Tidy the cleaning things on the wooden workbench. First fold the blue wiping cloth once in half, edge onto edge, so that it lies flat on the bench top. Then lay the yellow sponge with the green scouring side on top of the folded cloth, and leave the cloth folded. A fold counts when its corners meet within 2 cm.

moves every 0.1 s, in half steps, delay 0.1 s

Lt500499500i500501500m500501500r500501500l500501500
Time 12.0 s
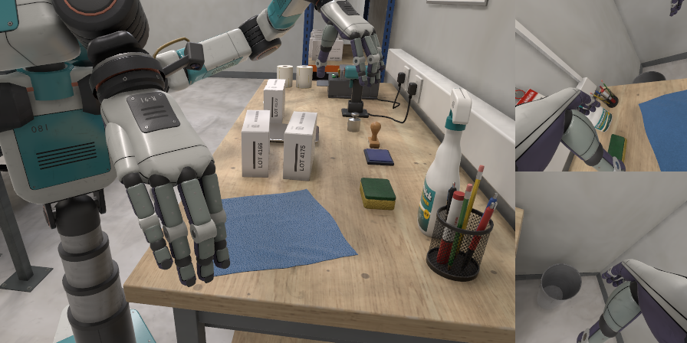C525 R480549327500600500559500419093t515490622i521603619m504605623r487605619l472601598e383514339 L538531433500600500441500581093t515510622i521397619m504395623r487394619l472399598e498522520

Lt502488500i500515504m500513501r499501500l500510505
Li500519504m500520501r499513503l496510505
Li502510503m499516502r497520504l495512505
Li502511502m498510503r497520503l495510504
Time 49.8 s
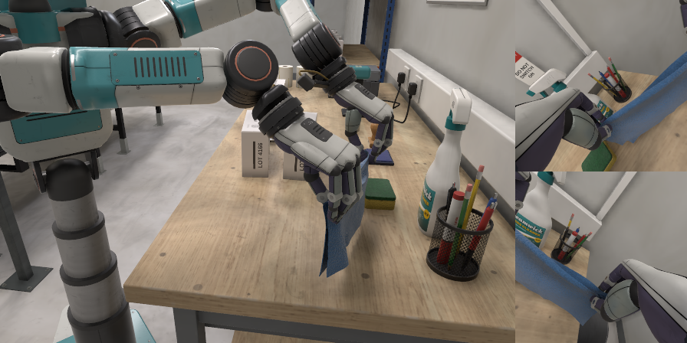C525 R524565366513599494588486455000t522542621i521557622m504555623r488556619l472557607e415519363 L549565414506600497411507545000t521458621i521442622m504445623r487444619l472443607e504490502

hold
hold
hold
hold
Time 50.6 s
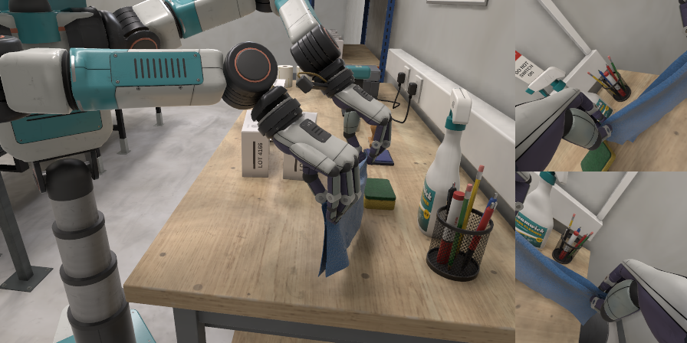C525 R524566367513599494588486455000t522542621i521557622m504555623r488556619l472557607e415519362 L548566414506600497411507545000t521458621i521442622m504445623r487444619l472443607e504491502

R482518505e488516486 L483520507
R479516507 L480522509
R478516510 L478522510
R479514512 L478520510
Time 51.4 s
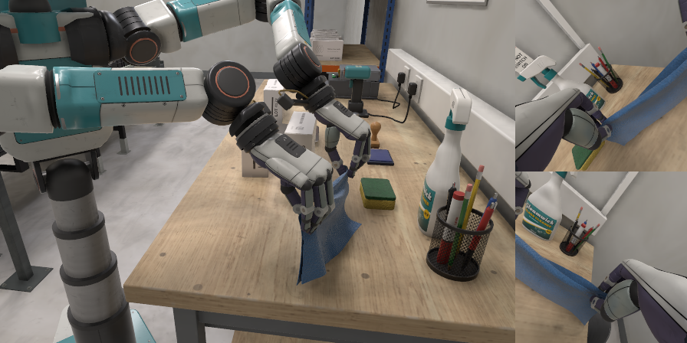C525 R516572370513599494588486455000t522542621i521557622m504555623r488556619l472557607e410523356 L540575418506600497411507545000t521458621i521442622m504445623r487444619l472443607e505497507

R498502501 L498506501
R504500498 L502510499
R507500496 L505512497
R510498497 L509512495
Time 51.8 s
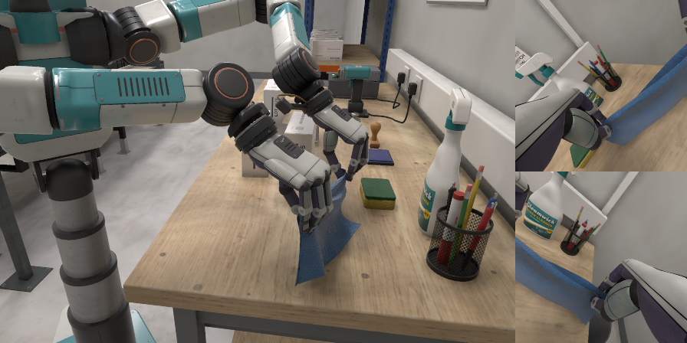C525 R516573370513599494588486455000t522542621i521557622m504555623r488556619l472557607e410523357 L540577418506600497411507545000t521458621i521442622m504445623r487444619l472443607e505497506

R510498497 L511512494
R510498497 L509512495
R506498499 L505510497
R503500501 L504508498
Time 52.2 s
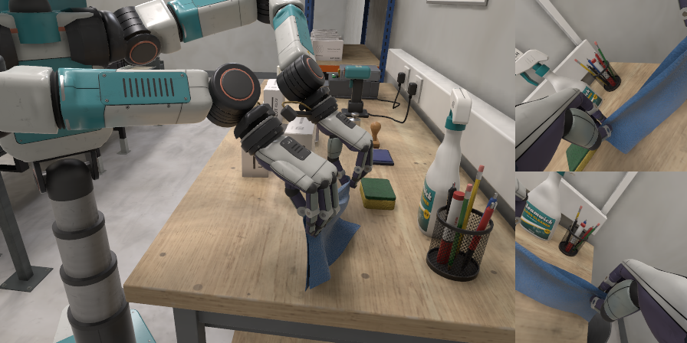C525 R518573369513599494588486455000t522542621i521557622m504555623r488556619l472557607e411523358 L542580416506600497411507546000t521458621i521442622m504445623r487444619l472443607e506497503

L502510499
R502502499 L500508500
hold
hold
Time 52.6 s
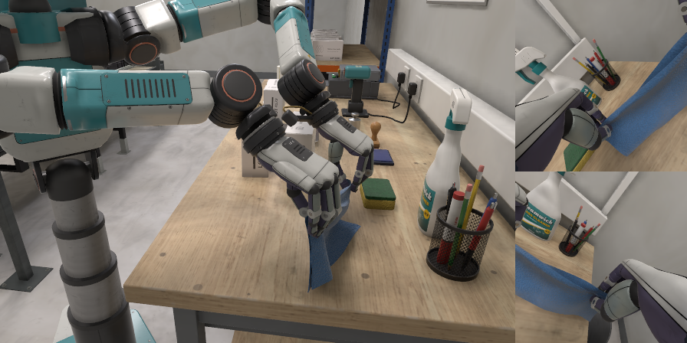C525 R519573369513599494588486455000t522542621i521557622m504555623r488556619l472557607e412523359 L543582416506600497411507545000t521458621i521442622m504445623r487444619l472443607e506497502

L500500500
hold
hold
hold
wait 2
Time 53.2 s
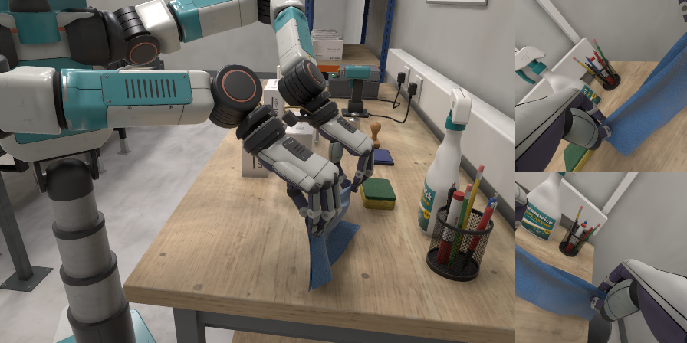C525 R519573369513599494588486455000t522542621i521557622m504555623r488556619l472557607e412523359 L543582416506600497411507545000t521458621i521442622m504445623r487444619l472443607e506497502

R502498499 L501498497
R505496497 L507498496
R509494495 L512498493
R514494492 L518498490
R519494492 L521498488
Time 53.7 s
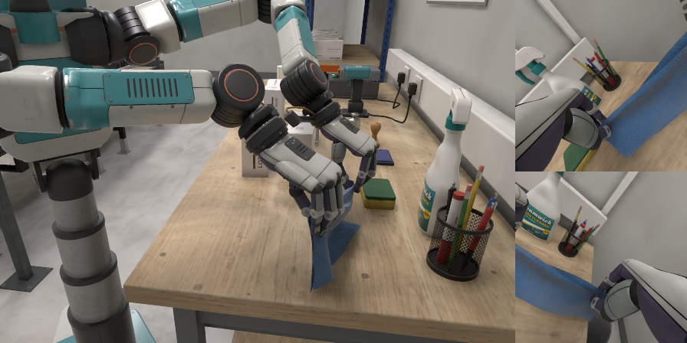C525 R520573369512599494588486455000t522542621i521557622m504555623r488556619l472557607e412523359 L545582415506600497411507545000t521458621i521442622m504445623r487444619l472443607e507497500

R519496492 L523498488
R518496490 L521500488
R519498492 L519504489
R515498494 L516506491
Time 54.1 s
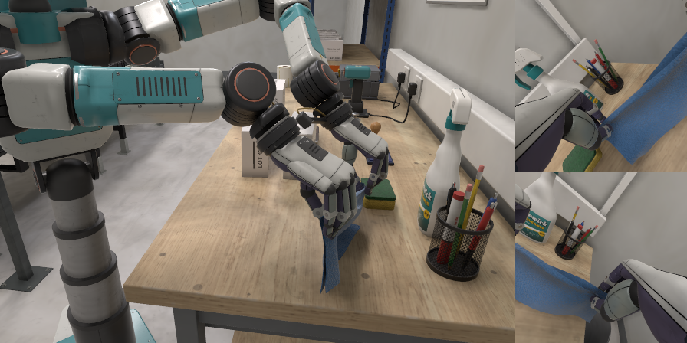C525 R524572366512599494588486455000t522542621i521557622m504555623r488556619l472557607e415523363 L549582412506600497411507546000t521458621i521442622m504445623r487444619l472443607e508495496

R510498497 L511508494
R506500499 L507510496
R503502496 L504512495
R499502498 L500510496
